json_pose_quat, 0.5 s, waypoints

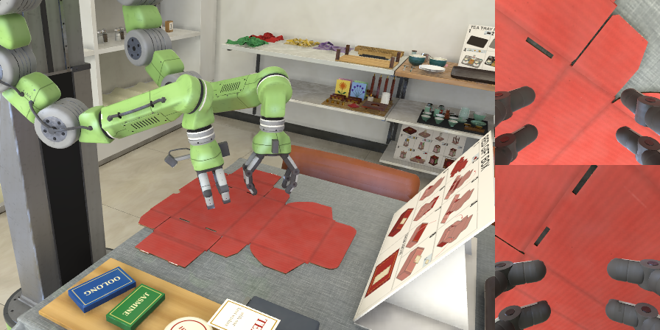R 504 -43 50, 26 4 -96, -64 76 -14, 45, tips 18 -31 131, 18 30 131, -18 30 131, -18 -30 131. L 575 98 48, 9 -8 -99, 80 60 3, 70, tips 19 43 145, 18 -43 145, -18 -43 145, -18 43 145. Base. Camera 948 -790 551, -40 81 -42, 88 47 6
{"right": {"position": [0.504, -0.043, 0.050], "rotation": [0.131, -0.348, 0.928, -0.026], "gripper": 0.045, "thumb": [0.018, -0.031, 0.131], "index": [0.018, 0.030, 0.131], "middle": [-0.018, 0.030, 0.131], "ring": [-0.018, -0.030, 0.131]}, "left": {"position": [0.575, 0.098, 0.048], "rotation": [0.059, 0.447, 0.893, -0.013], "gripper": 0.070, "thumb": [0.019, 0.043, 0.145], "index": [0.018, -0.043, 0.145], "middle": [-0.018, -0.043, 0.145], "ring": [-0.018, 0.043, 0.145]}, "base": [0.000, 0.000, 0.000]}

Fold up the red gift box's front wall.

{"right": {"position": [0.383, 0.002, 0.048], "rotation": [0.100, -0.662, 0.739, -0.083], "thumb": [0.018, -0.030, 0.131]}, "left": {"position": [0.543, 0.093, 0.016], "rotation": [-0.002, 0.701, 0.713, -0.002]}}
